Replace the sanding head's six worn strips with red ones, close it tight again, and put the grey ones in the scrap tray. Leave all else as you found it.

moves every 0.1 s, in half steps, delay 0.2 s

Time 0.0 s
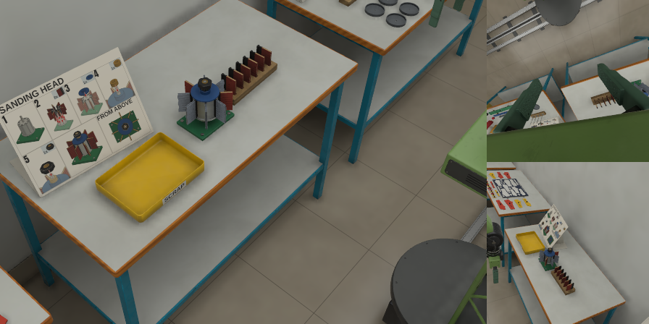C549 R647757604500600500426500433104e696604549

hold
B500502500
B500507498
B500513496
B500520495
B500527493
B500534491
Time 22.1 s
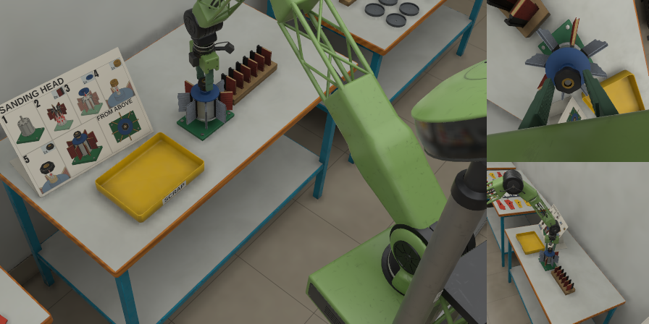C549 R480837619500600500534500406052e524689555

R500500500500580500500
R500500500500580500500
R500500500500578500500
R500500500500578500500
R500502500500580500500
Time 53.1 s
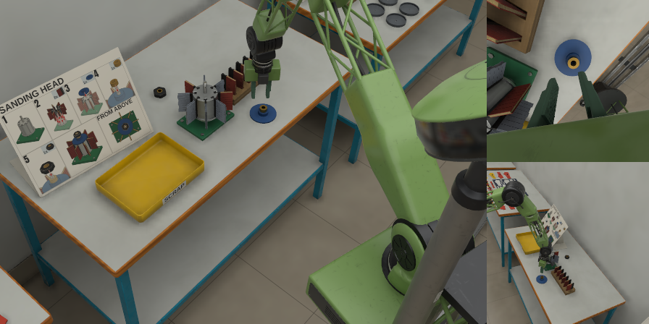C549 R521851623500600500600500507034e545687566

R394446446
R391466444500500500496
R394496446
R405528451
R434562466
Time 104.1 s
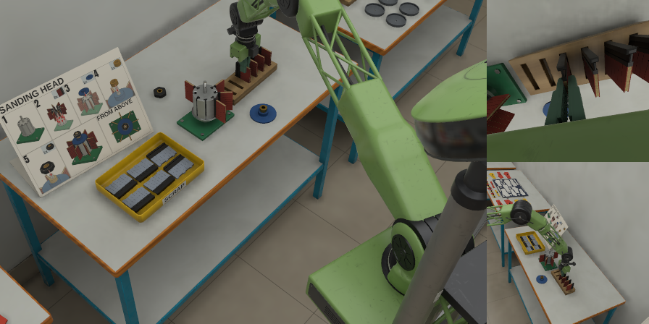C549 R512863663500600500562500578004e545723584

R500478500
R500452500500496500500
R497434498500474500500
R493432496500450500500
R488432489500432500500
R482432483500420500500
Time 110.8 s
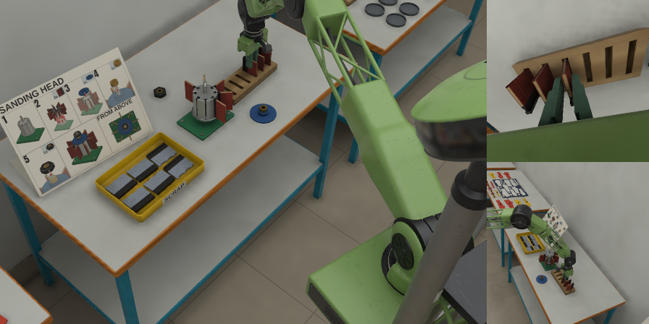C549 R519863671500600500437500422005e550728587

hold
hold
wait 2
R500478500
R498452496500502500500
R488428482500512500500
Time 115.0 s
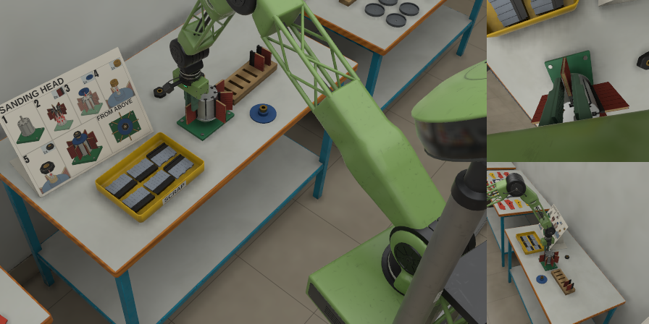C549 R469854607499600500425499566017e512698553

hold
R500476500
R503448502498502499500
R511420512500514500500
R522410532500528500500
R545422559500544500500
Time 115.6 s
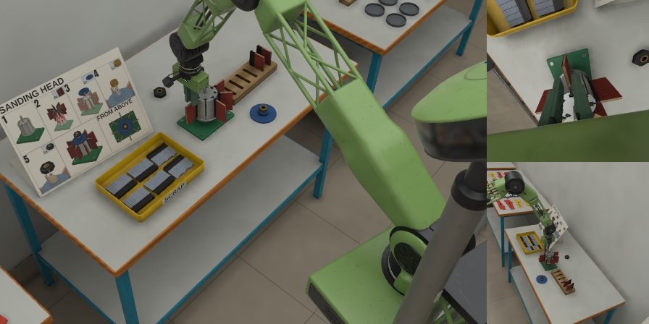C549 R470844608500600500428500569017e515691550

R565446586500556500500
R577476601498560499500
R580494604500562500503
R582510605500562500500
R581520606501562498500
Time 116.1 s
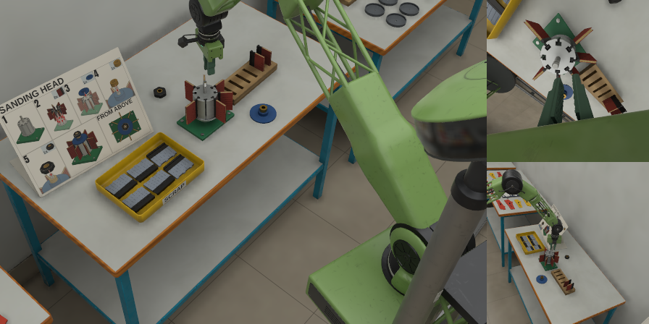C549 R488831631500600500471500596018e531688559

R579528605501562498500
R577532601500562500500
R578538602502562501500
R577544601503560499500
R572550594501556498500
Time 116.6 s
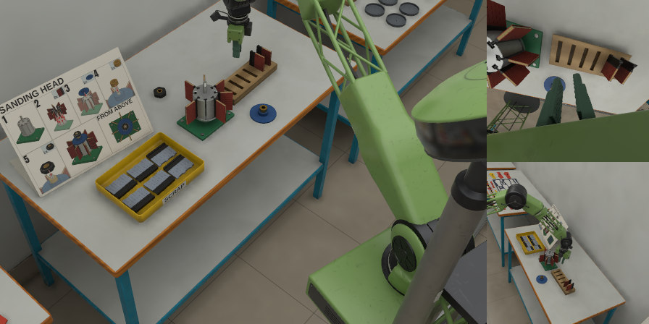C549 R510839659500600499530501595020e546704576

R563552582500548500500
R547546560502532501500
R527534535503514499500
R509518516
R499510504500500500500
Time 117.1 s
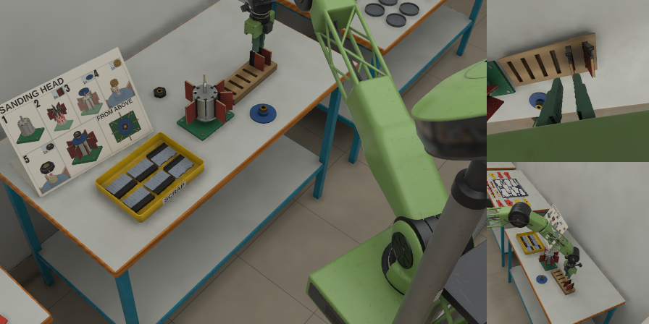C549 R525851678500600500562500578020e555723587

R500502500
hold
hold
hold
R498524499
R500548500
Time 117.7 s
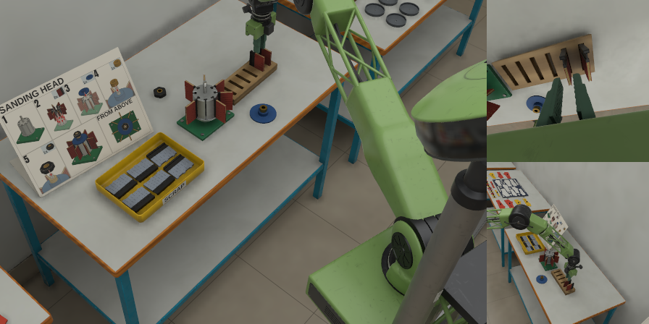C549 R525852679500600500562500578020e555724588

R500556500
R500544500
R500524500
hold
hold
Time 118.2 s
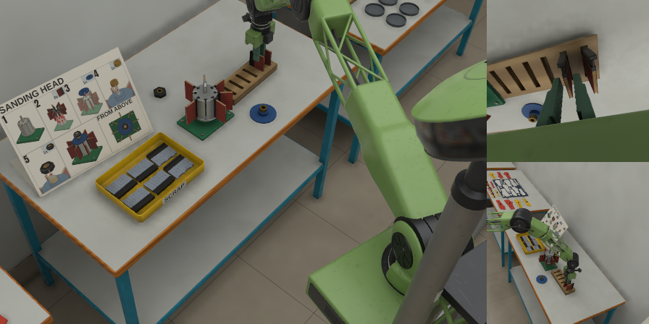C549 R525863679500600500562500578020e555732590

R500498500500500500480
hold
hold
hold
hold
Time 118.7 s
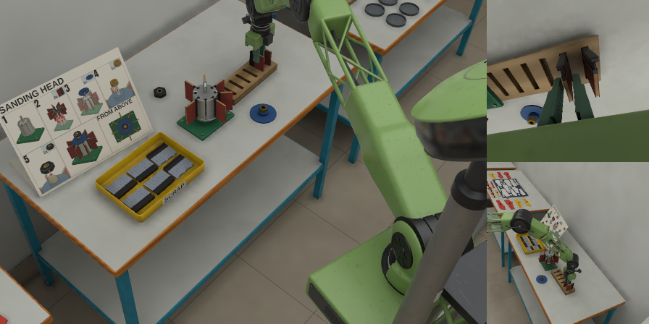C549 R525863679500600500562500578007e555732590

hold
hold
hold
R500478500
R500452500500496500500
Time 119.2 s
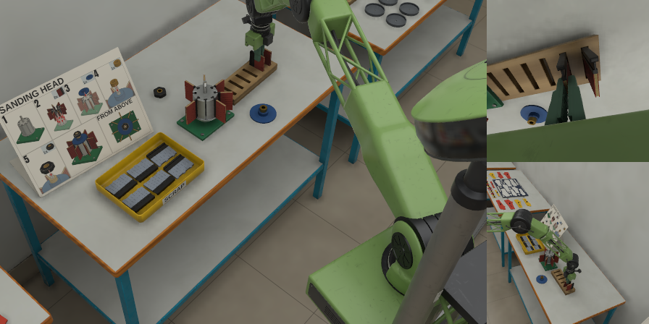C549 R525863679500600500562500578004e555732590

R498424496500478500500
R494410494500456500500
R489410488500436500500
R484414485500424500500
R477420480500418500500
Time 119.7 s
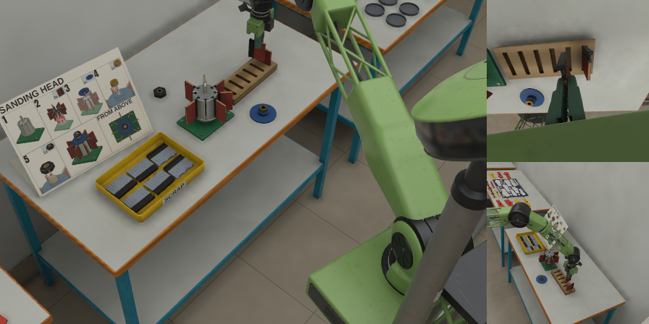C549 R524844677500600500536500593004e555718585

R473422472500416500500
R467426466498416499500
R461430462498414499500
R453440455500414500500
R450444448500414500500
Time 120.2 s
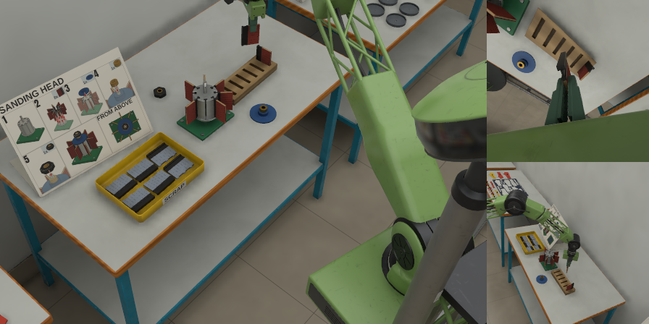C549 R515823669500600500458500591004e551701576

R446452445500412500500
R440462441498410499500
R438468437498410499500
R437476436500410500500
R435484435499410502500
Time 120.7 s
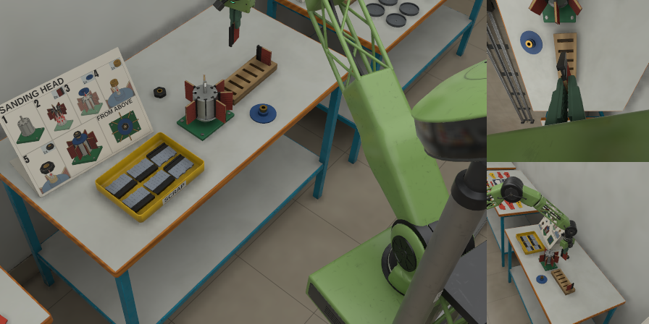C549 R500811654500600500404500529004e543687565

R435492435498410499500
R433502434498410499500
R433510434500410500500
R435520435499410502500
R437528436499410502500
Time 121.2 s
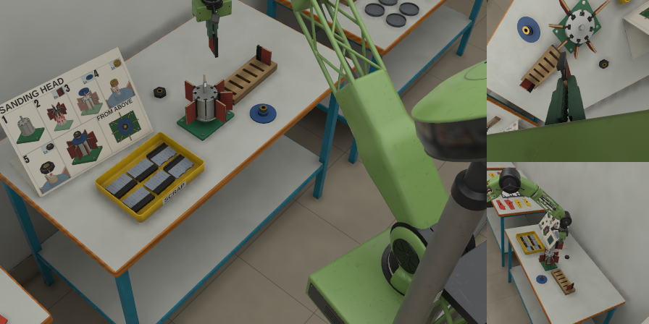C549 R482809636500600500416500446004e532681554

R442540442500410500500
R446552447500412500500
R455566456500418500500
R466572465500428500500
R478564478500454500500
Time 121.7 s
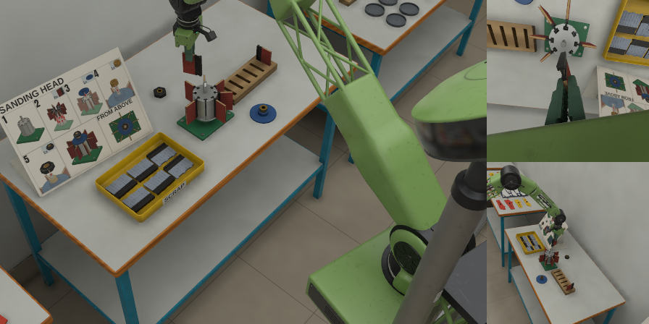C549 R466822621500600500484500401004e520685549

R492550490500478500500
R499528497
hold
hold
R500500500
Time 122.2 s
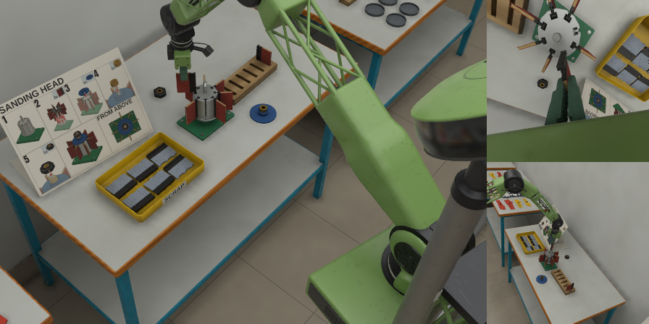C549 R463833618500600500507500400004e515691550

R500502500
R500508500
R499514502
R499524502
R500532500
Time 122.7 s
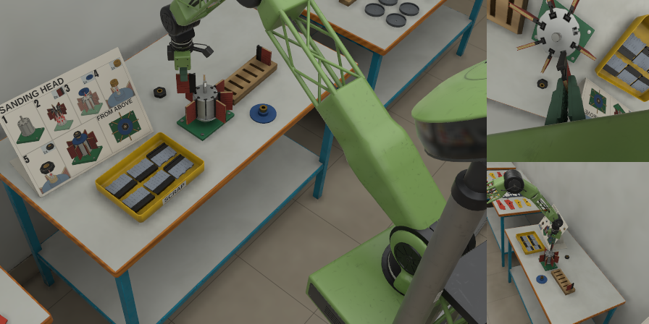C549 R463835618500600500506500400004e515692551

R501548498
R500560500
R502562501
R502554501
R500538500
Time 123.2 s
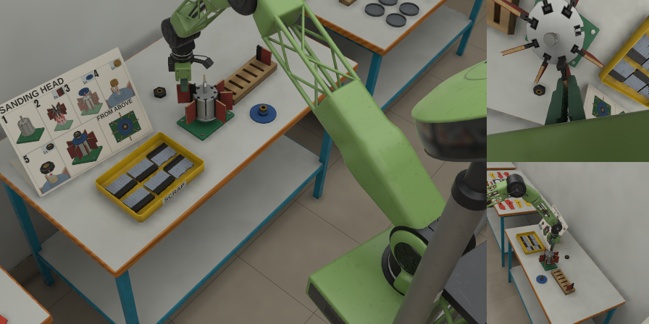C549 R463848618500600500506500400004e512701555

R500524500500500500511
R500510500
hold
hold
hold
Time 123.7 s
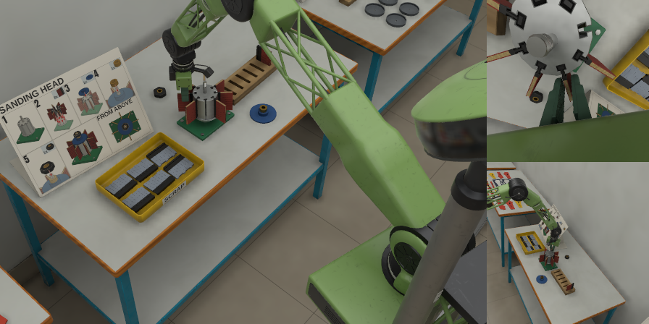C549 R464854618500600500506500400017e511705556

hold
R500476500
R503454502
R514446512500502500500
R529456529500506500500
R554468560500516500500
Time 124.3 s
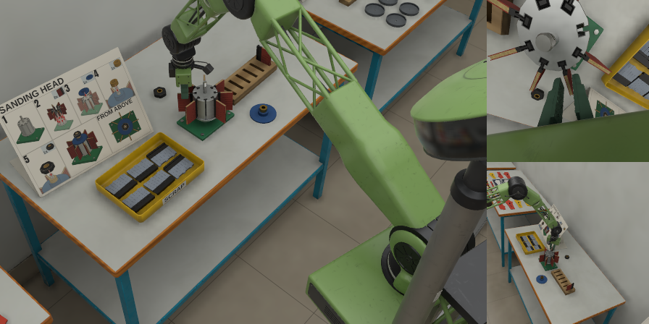C549 R464847618500600500506500400017e513700555

R580476582500526500500
R593490595500530500500
R593500598500532500503
R593504598500532500503
R595508596500532500500
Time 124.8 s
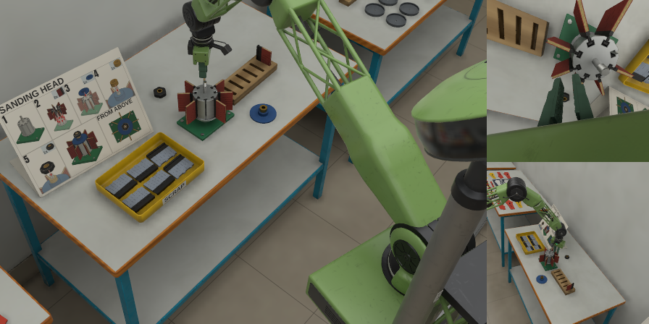C549 R483841638500600500486500401017e529701566

R595512596500532500500
R593512598500530500500
R593516598503530499500
R593520595503532499500
R589526590500530500500
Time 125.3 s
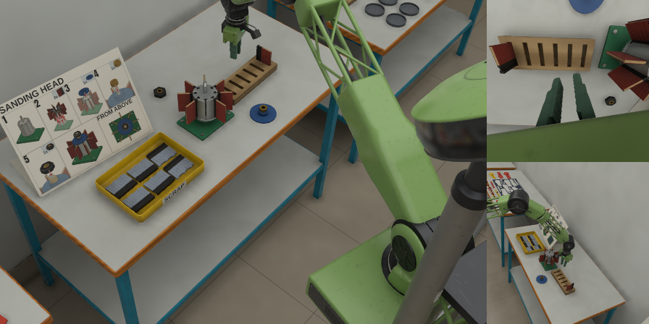C549 R509843665500600499457499410020e547713580

R582528586500526500500
R559530563500516500500
R535526538503508499500
R515516517
R502506504
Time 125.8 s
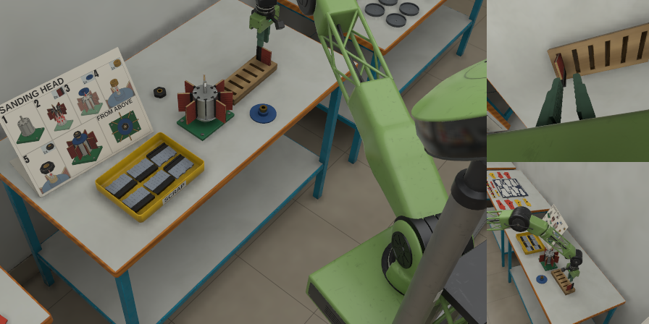C549 R530850686500600499438499422020e559730591

hold
hold
R500500500
hold
R500504500
R500524500
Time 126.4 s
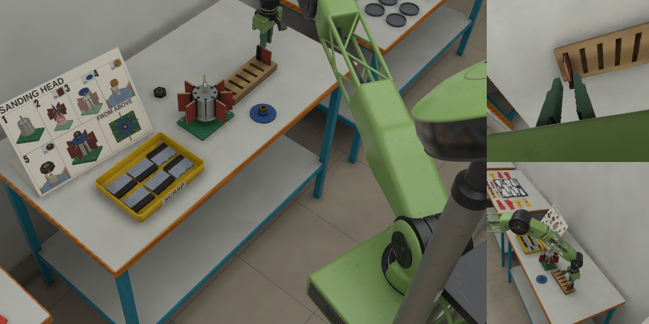C549 R531852687500600500437500422020e560730591

R500546500
R500554500
R500546500
R500524500
hold
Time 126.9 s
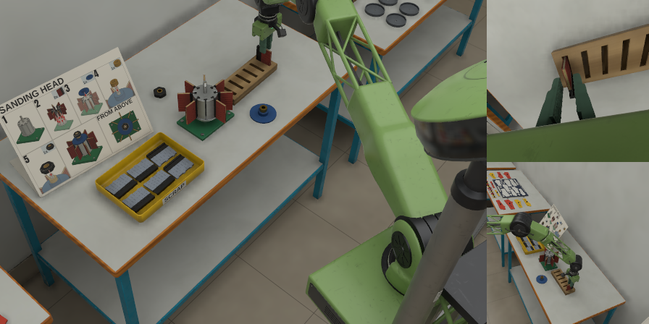C549 R531861687500600500437500422020e559737593

hold
R500500500500500500480
hold
hold
hold
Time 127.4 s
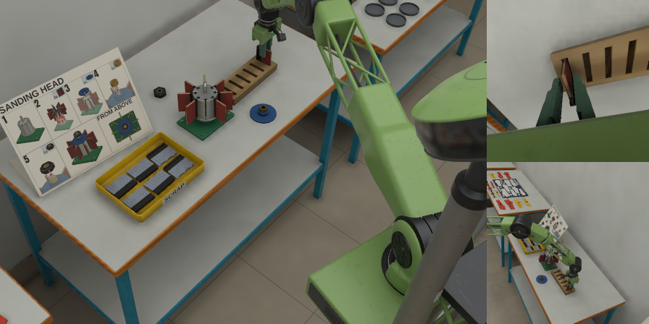C549 R531863687500600500437500422013e559738593

hold
hold
hold
hold
R500478500
R498454496
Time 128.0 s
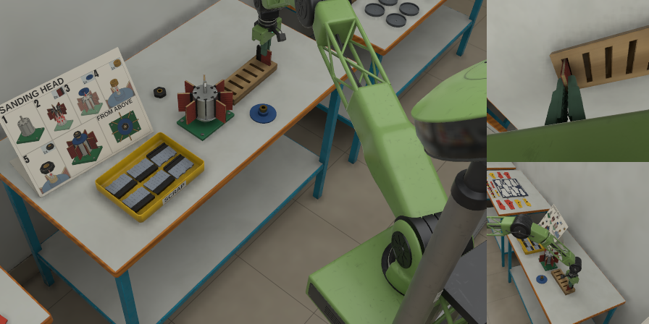C549 R531863687500600500437500422004e559738593

R489432481500504500500
R478424464500508500500
R465416441498516499500
R455412422497522501500
R449412414499526502500
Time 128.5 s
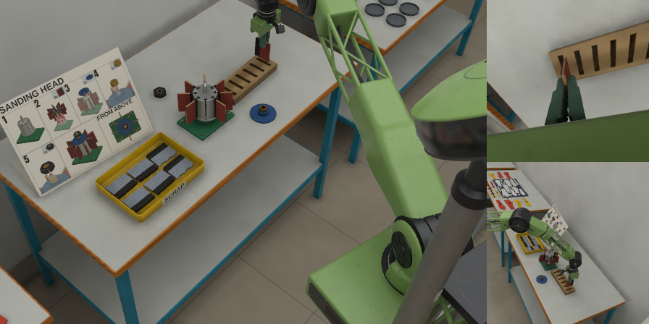C549 R528848681500600501434501425004e556719587

R447416410500528500500
R445422406498528499500
R442428404498526499500
R441432401498526499500
R440436398497526501500
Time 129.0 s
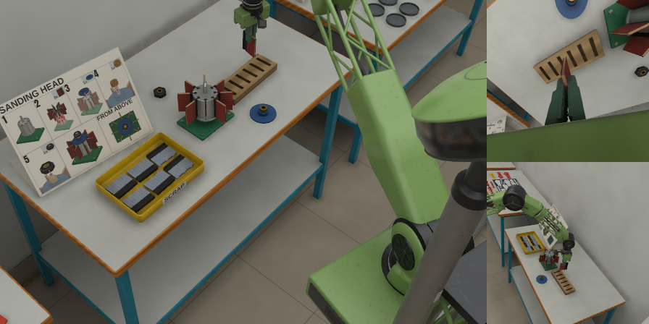C549 R513825657500600501417500444004e548690569

R439444397499526502500
R437452393500528500500
R434468389498528499500
R434486389497526501500
R437520396497526501500
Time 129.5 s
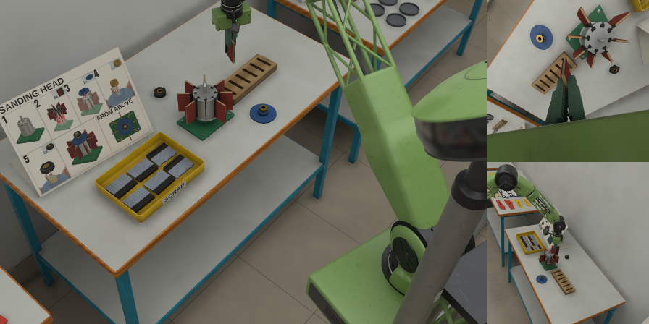C549 R496810628500600501406500467004e538671549

R444552408500526500500
R458584434500522500500
R475598457500518500500
R491584482499512502500
R497556493499506502500
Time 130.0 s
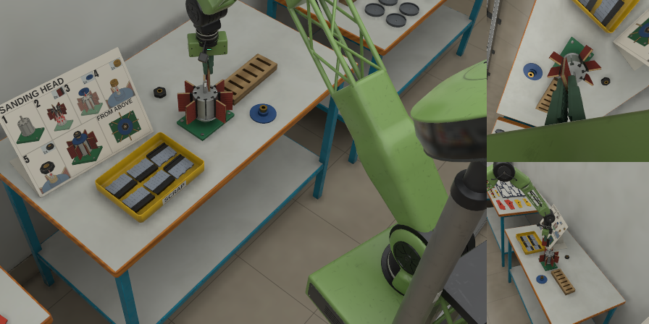C549 R482822604500600501401500489004e525674543

R498526499
hold
hold
hold
R502506501
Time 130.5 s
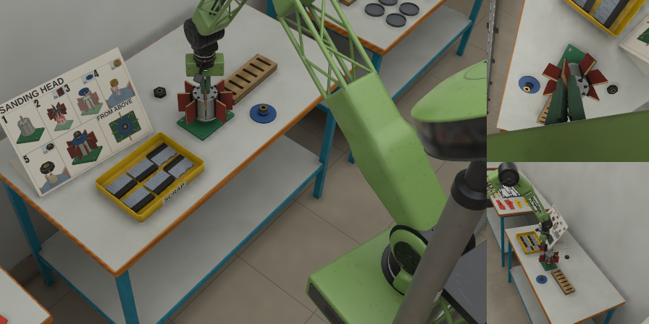C549 R481833603500600500400500494004e523678546

R502516501
R502524501
R500532500
R500546500
R500560500
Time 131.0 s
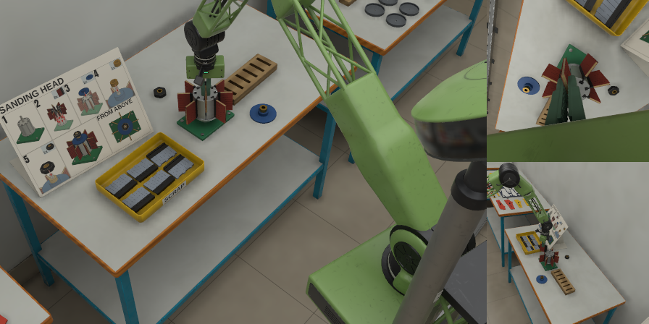C549 R481837603500600500400500494004e522682548

R499564502
R499554502
R500540500
R500524500500500500511
hold
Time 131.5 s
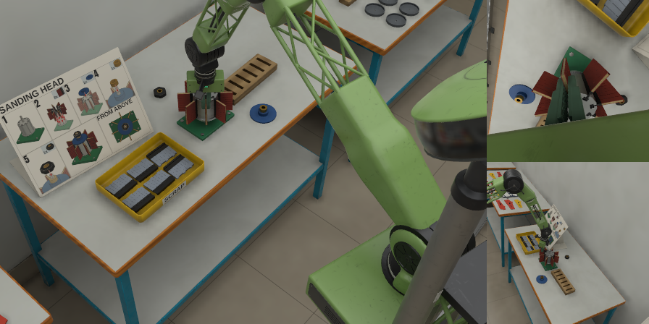C549 R481852603500600500400500494004e518692553

R500502500
hold
hold
hold
R501474498
R503446499500496500504
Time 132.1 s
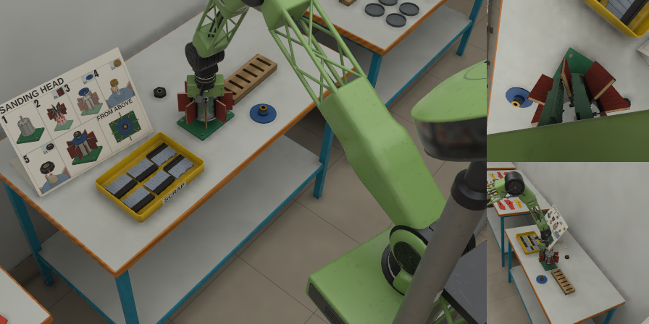C549 R481854603500600500400500494017e518693553

R516424508500484500500
R533424519500468500509
R566452534500452500500
R592486546500442500508
R600520552500438500500
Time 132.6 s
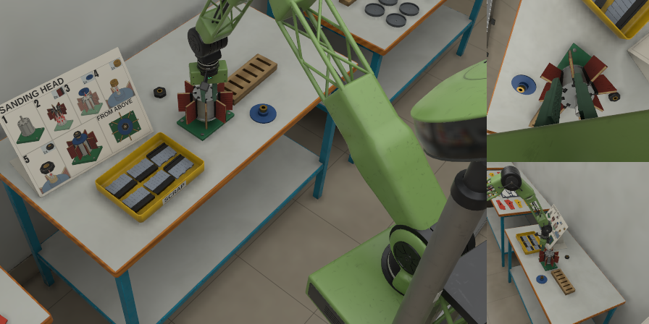C549 R486838606500600500403500476028e527681551

R597538550500436500507
R595552549500434500500
R595564549501432498507
R587572546501434498500
R576576538500438500500
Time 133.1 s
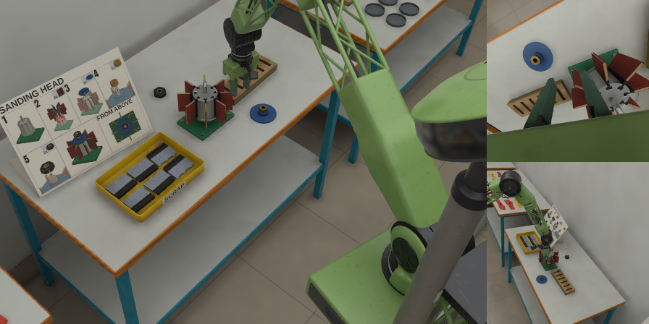C549 R513847619499600500434499425044e543688565

R553570528500456500500
R530554513501478498500
R509530504501492498500
R502512501
hold
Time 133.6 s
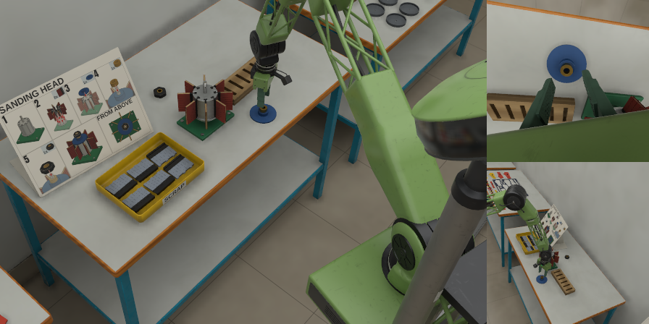C549 R528864627500600500469500405049e549700575

hold
hold
R500526500500500500497
R500550500
R500558500
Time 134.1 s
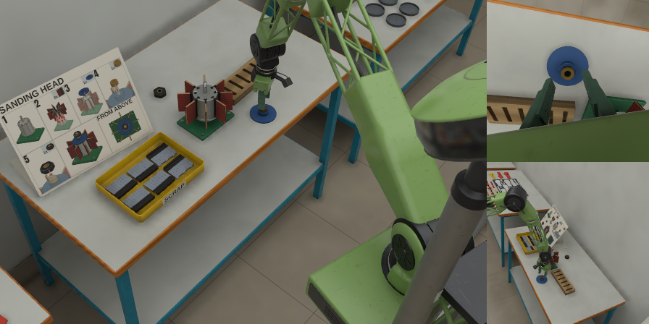C549 R528867627500600500469500405047e549702576

R500544500
R500526500
hold
hold
R500498500502500501480
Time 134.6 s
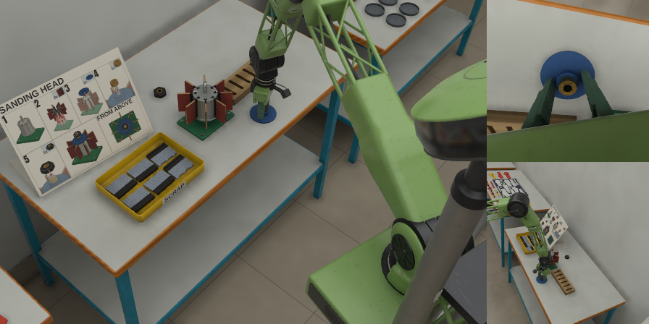C549 R528877627500600500469500405046e547710579

hold
hold
R500500500
hold
hold
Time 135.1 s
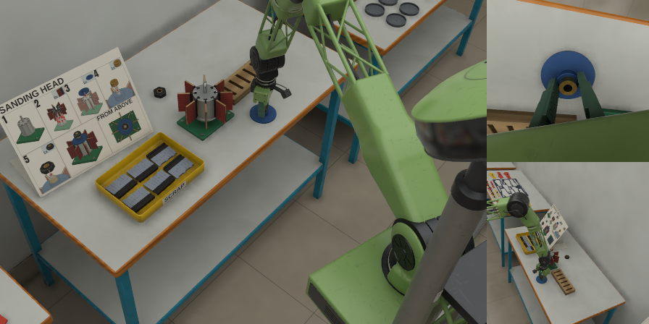C549 R528877627500600500469500405033e547710579

hold
R500500500500500500490
hold
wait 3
R500480500500496500500
R500456500500490500500
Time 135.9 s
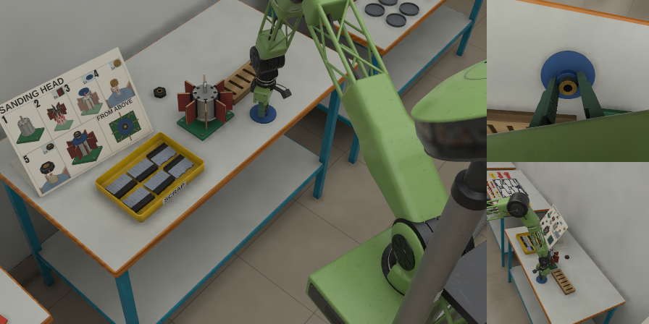C549 R528877627500600500469500405032e547710579

R494428498500474500500
R485410497498458499500
R472398496498448499500
R461398493500442500500
R449404490500440500500
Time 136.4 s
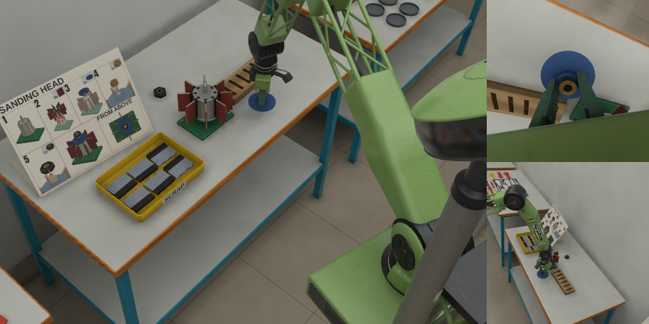C549 R525857626500600500498500400032e548694572

R436412489500442500500
R421424486500442500500
R411438486500440500500
R403452484500440500500
R398464483500442500500
